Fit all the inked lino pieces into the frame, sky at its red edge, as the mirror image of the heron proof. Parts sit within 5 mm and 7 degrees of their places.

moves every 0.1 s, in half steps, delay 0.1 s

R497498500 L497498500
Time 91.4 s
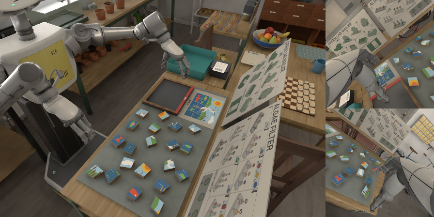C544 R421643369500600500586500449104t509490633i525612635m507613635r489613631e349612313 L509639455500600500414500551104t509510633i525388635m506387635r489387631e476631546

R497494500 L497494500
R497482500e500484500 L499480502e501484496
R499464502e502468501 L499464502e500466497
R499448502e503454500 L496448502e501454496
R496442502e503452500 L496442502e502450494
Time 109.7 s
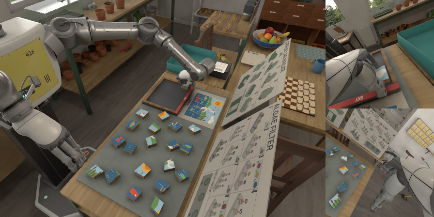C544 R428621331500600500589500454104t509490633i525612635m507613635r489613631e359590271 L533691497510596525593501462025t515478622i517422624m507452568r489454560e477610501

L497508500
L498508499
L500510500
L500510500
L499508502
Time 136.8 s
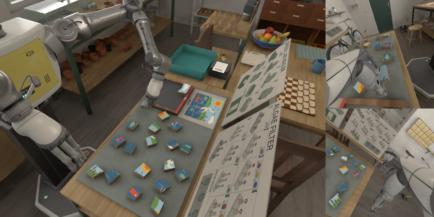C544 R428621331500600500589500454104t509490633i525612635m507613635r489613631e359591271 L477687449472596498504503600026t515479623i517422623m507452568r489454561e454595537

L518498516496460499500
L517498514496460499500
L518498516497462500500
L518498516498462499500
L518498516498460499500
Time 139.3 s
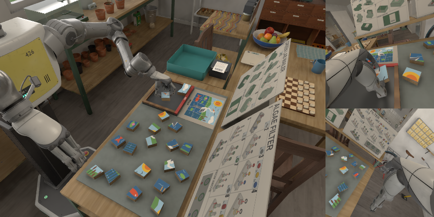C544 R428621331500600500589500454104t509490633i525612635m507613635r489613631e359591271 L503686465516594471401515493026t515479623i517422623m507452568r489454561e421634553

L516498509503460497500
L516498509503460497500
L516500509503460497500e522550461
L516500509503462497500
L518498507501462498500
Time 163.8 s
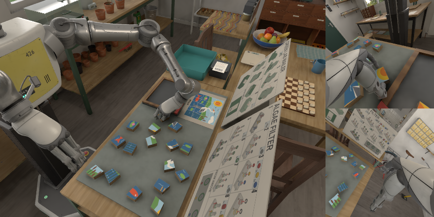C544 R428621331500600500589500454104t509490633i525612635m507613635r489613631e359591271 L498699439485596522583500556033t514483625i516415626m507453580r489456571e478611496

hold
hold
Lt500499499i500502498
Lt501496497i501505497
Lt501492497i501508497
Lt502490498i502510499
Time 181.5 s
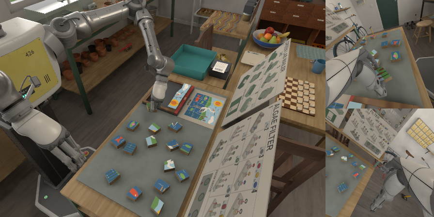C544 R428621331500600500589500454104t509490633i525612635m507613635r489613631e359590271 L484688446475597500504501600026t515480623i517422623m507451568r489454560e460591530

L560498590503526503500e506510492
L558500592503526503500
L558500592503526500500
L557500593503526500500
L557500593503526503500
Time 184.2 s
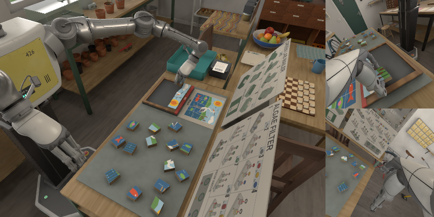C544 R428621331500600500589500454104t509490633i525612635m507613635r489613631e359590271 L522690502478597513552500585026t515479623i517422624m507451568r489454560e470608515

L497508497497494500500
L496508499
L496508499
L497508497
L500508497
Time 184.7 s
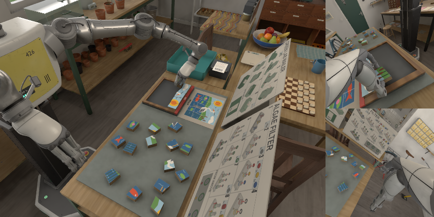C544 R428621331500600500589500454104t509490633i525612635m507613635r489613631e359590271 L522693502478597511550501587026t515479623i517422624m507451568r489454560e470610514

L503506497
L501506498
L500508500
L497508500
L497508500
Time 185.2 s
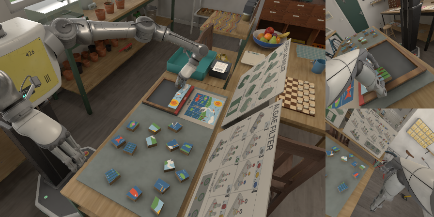C544 R428621331500600500589500454104t509490633i525612635m507613635r489613631e359590271 L523695502478597511550502587026t515479623i517422624m507451568r489454560e472613511

L499508502
L497508500
L496506499
hold
hold
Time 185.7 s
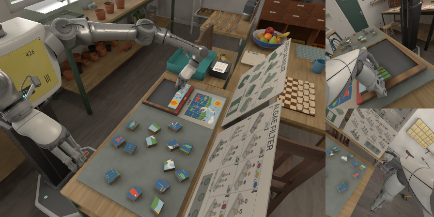C544 R428621331500600500589500454104t509490633i525612635m507613635r489613631e359590271 L523697502478597511550501587026t515479622i517422624m507451568r489454560e472615509

Lt501493499i501506498
Lt500499500i500501500
Lt500501500i500499500
hold
Lt500501500i500499500
Lt500501500
Lt499504502i499496500
Lt499505503
hold
Lt499507503
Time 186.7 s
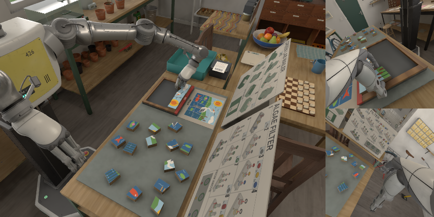C544 R428621331500600500589500454104t509490633i525612635m507613635r489613631e359590271 L523697502478597512550501587031t514481624i516416624m507451568r489454560e472615509

L497492500e506496490
L497474503t498508503i500501500e502480501
L497458497
L490458487497502500500t500499499i500500501m500501505r500501504
L483470467500506500500t501495497m500502508r500501506
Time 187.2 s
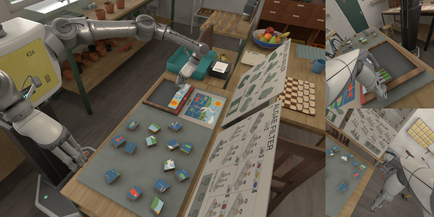C544 R428621331500600500589500454104t509490633i525612635m507613635r489613631e359590271 L523691501478597511551502586038t513488627i516417624m507452568r489454561e471609513

L477484444500510500500m500501509r500501506
L470492422500514500500t501497498m500500507r500501506
L464498406500518500500m500500505r500501505e505486494
L461498398500520500500r500501504e513488482
L459498394500522500500
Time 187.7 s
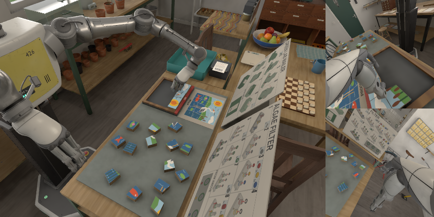C544 R428621331500600500589500454104t509490633i525612635m507613635r489613631e359590271 L517690484480597515560501580032t514483623i516416625m507453579r489456570e470605516

L459496394500520500500
L459496394499520502500
L459498394499520502500e522504453
L459498394500522500500
L459498394500520500500
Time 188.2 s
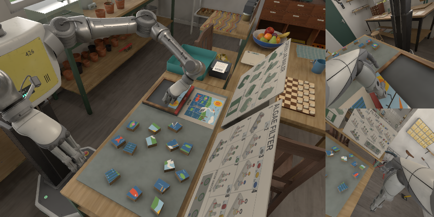C544 R428621331500600500589500454104t509490633i525612635m507613635r489613631e359590271 L507689457482597519574501567032t514483623i516416625m507453580r489456571e474604509

L459500394500520500500
L459498394500520500500e524514431
L460502395500522500500e525512419
L460506395500520500500
L459510394500520500500
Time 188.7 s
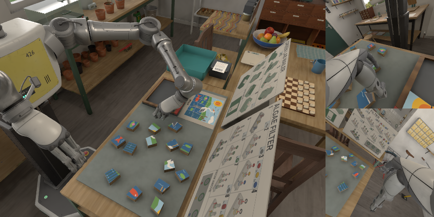C544 R428621331500600500589500454104t509490633i525612635m507613635r489613631e359590271 L496690427487596523587500550032t514483623i516416625m507453580r489456571e481607489

L458514396500520500500
L459512397500522500500e509522397
L462506402500520500500
L468502417500516500500
L474500438498512499500
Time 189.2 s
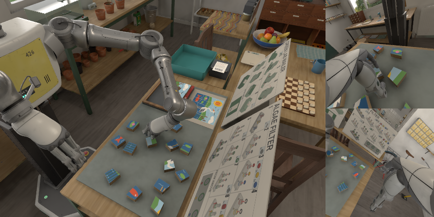C544 R428621330500600500589500454104t509490633i525612635m507613635r489613631e359590271 L487693401490596526594500534032t514483623i516416625m507453580r489456571e482613465

L483498462498508499500
L490498481
L495498493500502500500
hold
hold
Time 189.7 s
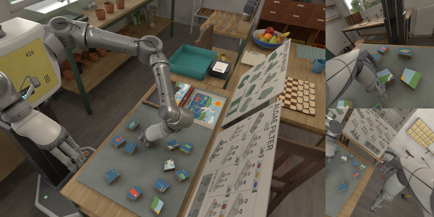C544 R428621331500600500589500454104t509490633i525612635m507613635r489613631e359590271 L485693396492596527595500530032t514483623i516416625m507453580r489456571e482614460

hold
hold
hold
L499500504
L500500506
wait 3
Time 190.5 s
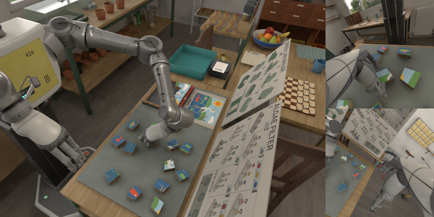C544 R428621330500600500589500454104t509490633i525612635m507613635r489613631e359590271 L485693396492596527595500530032t514483623i516416625m507453580r489456571e482614460

L496506505
L494512510
L493518515500498500500e498506506
L493518515
L495520509
L496520505
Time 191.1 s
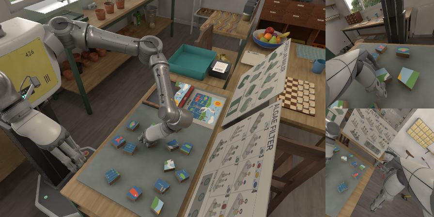C544 R428621330500600500589500454104t509490633i525612635m507613635r489613631e359590271 L484697398491596527595500531032t514483623i516416625m507453580r489456571e482615462

L499512502
L499504502
hold
hold
Lt500499499i500502498
Lt501495499i501505499
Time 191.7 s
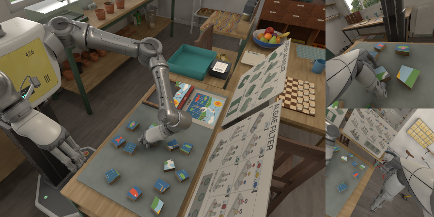C544 R428621331500600500589500454104t509490633i525612635m507613635r489613631e359590271 L484700398491596527595500531031t514483623i516417624m507453580r489456571e481617461

Lt501492499i501508499
Lt502490500i501510500
Lt500501501i500502500
Lt500499500i501504498m500500499r500500499
Lt500493498i501509496m500500497r500500497
Lt501489498i502511496
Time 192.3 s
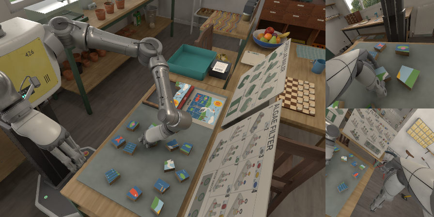C544 R428621330500600500589500454104t509490633i525612635m507613635r489613631e359590271 L484700398491596527595500531026t515480623i517421624m507453580r489456571e481617461

Lt500489498m500500496r500500497
Lt501487497i502512497m500500497r500500497
Lt501487497m500500497r500500497
L499494502t501487497m500500497r500500497
L499488502t501487497m500500497r500499497
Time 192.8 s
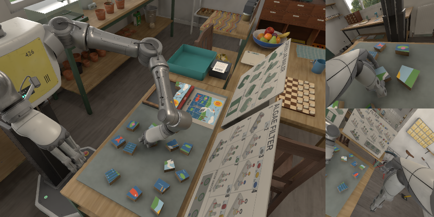C544 R428621330500600500589500454104t509490633i525612635m507613635r489613631e359590271 L484700398491596527595500531024t515479622i517423623m507453574r489456566e481617461

L499470502t501488498m500500497r500499497
L497454503t501488498m500500497r500499497
L499450507498496499500t501488498m500500497
L503456515500490500500t501488497m500499497r500499498e505472522
L509468529500482500500t501487497e504476535
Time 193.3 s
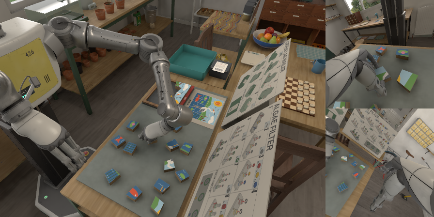C544 R428621330500600500589500454104t509490633i525612635m507613635r489613631e359590271 L484691399492596526595499532024t515479622i517423623m507453569r489455562e482611466

L515480541500474500500t501487498m500499499r500498499e501482551
L517488554500466500500t501488498e498490567
L519494561499462502500e493492576
L521498565499460502500e491492576
L522498563500460500500
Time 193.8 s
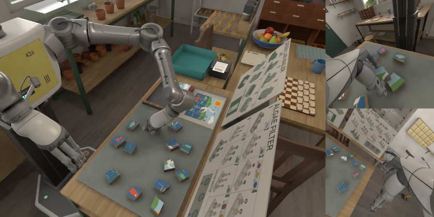C544 R428621331500600500589500454104t509490633i525612635m507613635r489613631e359590271 L488688411485596523582500557025t515478622i517423623m507452568r489453560e482606484

L521500562500460500500
L521498562498460499500
L519498564500460500500
L519498564500460500500e478482563
L521498562500460500500
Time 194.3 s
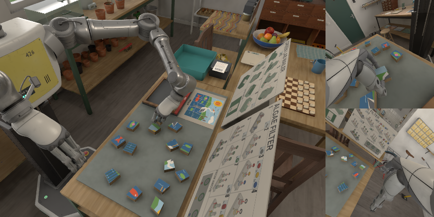C544 R428621331500600500589500454104t509490633i525612635m507613635r489613631e359590271 L493688425479596516560500580025t515478622i517423623m507452568r489453560e477604501

L521498562498460499500
L519498561498460499500
L518498562500460500500
L519498561500460500500
L521498562500460500500
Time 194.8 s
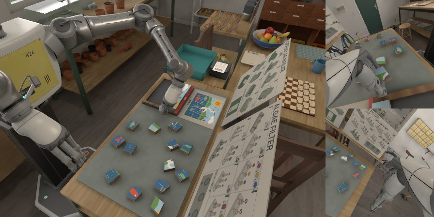C544 R428621331500600500589500454104t509490633i525612635m507613635r489613631e359591271 L499688443474596506523500597025t515478622i517423623m507452568r489453560e468598520

L519498561500460500500e471478541
L519498561500460497500
L518498562500460497500
L518498562500460500500
L519496561500460500500
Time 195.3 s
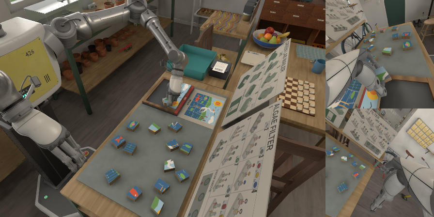C544 R428621331500600500589500454104t509490633i525612635m507613635r489613631e359590271 L504688457474597498491500600025t515478622i517423623m507452568r489453560e461593530

L518498560501460498500
L516498561501460498500
L516498561501460498500
L516498561500460500500
L518498560498462499500
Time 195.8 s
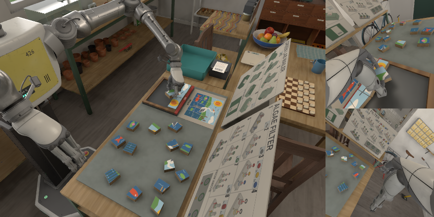C544 R428621331500600500589500454104t509490633i525612635m507613635r489613631e359590271 L510688473477597489456500590025t515478622i517423623m507452568r489453560e452588538

L519496561500460497500
L518496560501460498500
L513500550501466498500
L510504540501474498500e496492502
L506504526500482500500
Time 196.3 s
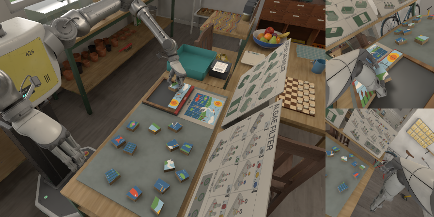C544 R428621331500600500589500454104t509490633i525612635m507613635r489613631e359590271 L515688488483597481426500568025t515478622i517423623m507452568r489453560e445584543

L504502514500490500500
L499504507
L499504502501498498500
hold
hold
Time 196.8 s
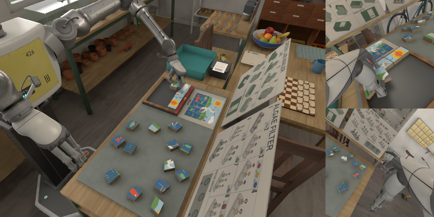C544 R428621331500600500589500454104t509490633i525612635m507613635r489613631e359590271 L517690492484597480422500562025t515478622i517423623m507452568r489453560e445584543

hold
hold
hold
L497496497
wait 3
L496500499497500503500
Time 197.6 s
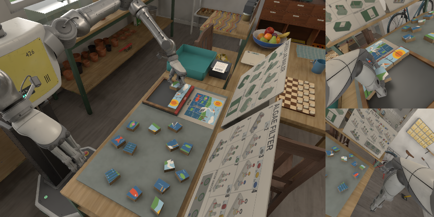C544 R428621331500600500589500454104t509490633i525612635m507613635r489613631e359590271 L517690491484597480422500562025t515478622i517423623m507452568r489453560e445583543

L494502495493500505500
L494504495492500504500
L495506496
L497508500
L500508500
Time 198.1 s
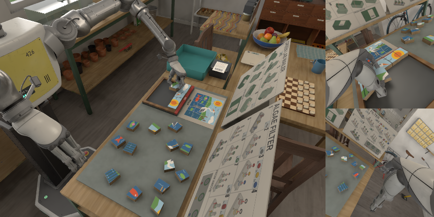C544 R428621331500600500589500454104t509490633i525612635m507613635r489613631e359590271 L516691490482595476422501562025t515478622i517423623m507452568r489453560e446586543

L502506501497500497500
L505506504495500496500
L505506504495498493500
L499506504490500487500
L493506505486500480500e475536523
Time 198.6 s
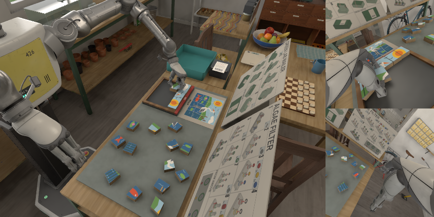C544 R428621331500600500589500454104t509490633i525612635m507613635r489613631e359590271 L517694491485595473422506562025t515479622i517423623m507452568r489453560e446589544

L490508505484500479500e464554533
Re502498501 L490508505484500479500e456566536
L493504505487500484500e464554527
L495500503e481530516
hold
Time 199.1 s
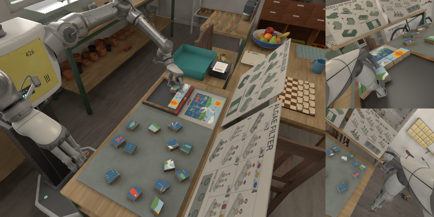C544 R428621331500600500589500454104t509490633i525612635m507613635r489613631e359590271 L517695492501592462425526560025t515479622i517423623m507452568r489453560e437601551

L498498499
Li501511497
L497498500t501494499i500505499
L498498499t500501500i500501500
Li501500500
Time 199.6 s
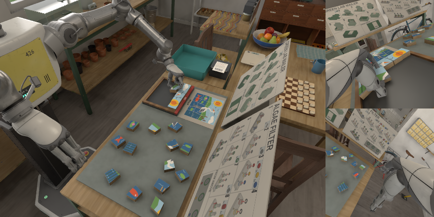C544 R428621331500600500589500454104t509490633i525612635m507613635r489613631e359590271 L517696492501592461425526560025t515479622i517422624m507452568r489453560e437601551

L500496497t500501500i500499500e497510503
L500492497
L498488499t500501500i500499500
L497480500t500503501i500497499
Re502500501 L496474499t500502501i500496500m500501503r500501503e495488503
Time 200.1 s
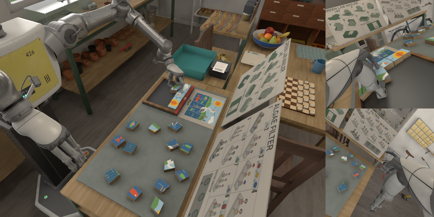C544 R428621331500600500589500454104t509490633i525612635m507613635r489613631e359590271 L517694491501592461425526560028t515481622i517421624m507452568r489453560e436601551

L496472492t500501500i499497500m500501506r500501505e497490503
L496478480500502500500t500499499m500500506r500501506e499498502
Re504508501 L494486461502506501500m500500507r500501506e507504498
L492494435503508503500m500500506r500501505e520508488
L493496413505512504500m500500505r500502504e536502476
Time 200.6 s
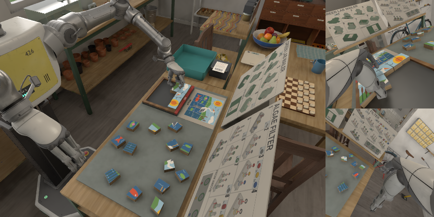C544 R428621331500600500589500454104t509490633i525612635m507613635r489613631e359591271 L517690486499592462426525562030t514481622i516418624m507453576r489455567e437600551

L492494396505514504500m500500503r500502503e550496466
Re500498500 L490496389505516504500e556494459
L488496387506516502500
L488496387506514502500
L490496389506514502500
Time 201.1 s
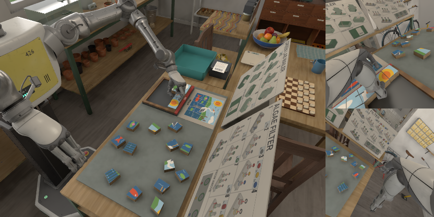C544 R428621331500600500589500454104t509490633i525612635m507613635r489613631e359590271 L514690459491594467434519573030t514481622i516417624m507453580r489457571e451598540

L490498389506516502500
L490498389506516502500e559512437
L490498389506514502500e556516435
L488496387506514502500e550524435
L488498387506514502500
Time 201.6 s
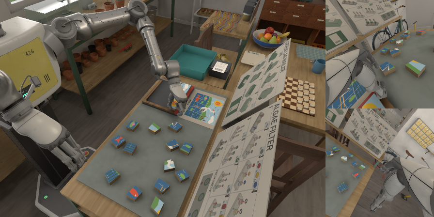C544 R428621331500600500589500454104t509490633i525612635m507613635r489613631e359591271 L512690430483595474444513582030t514482622i516418624m507453580r489457571e465601524

L490496389504516501500
L488498387504516501500
L488502387506514502500
L490508389506514502500
L490512389506516502500e538524391
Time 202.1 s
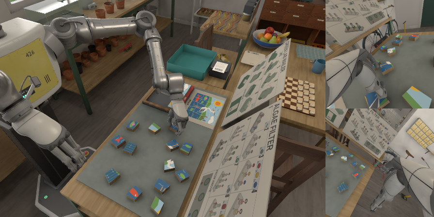C544 R428621331500600500589500454104t509490633i525612635m507613635r489613631e359590271 L509691401478596482456507589030t514482622i516417624m507453580r489457571e476608503

L488512387507516501500e531520390
L488508387506514500500e524524389
L488506400506512500500e516524398
L491500418503510500500e511514410
L493498444503508500500e506512431
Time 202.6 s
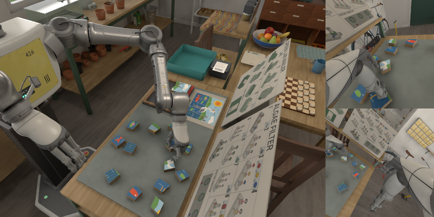C544 R428621330500600500589500454104t509490633i525612635m507613635r489613631e359590271 L507694374474596490468501595030t514482622i516417624m507453580r489457571e482613477

L496498465e502510454
L497496482500502500500
hold
hold
hold
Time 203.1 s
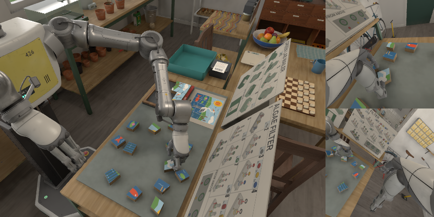C544 R428621331500600500589500454104t509490633i525612635m507613635r489613631e359590271 L506693367473596492471500596030t514482622i516417624m507453580r489457571e482614471

hold
hold
L499500504
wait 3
L493504499
L488512495501500498500
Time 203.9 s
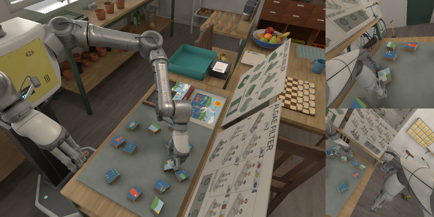C544 R428621331500600500589500454104t509490633i525612635m507613635r489613631e359590271 L507694367473596492471500596030t514482622i516417624m507453580r489457571e482614472

L485518493
L487518494
L491520498
L496520499
L497514500
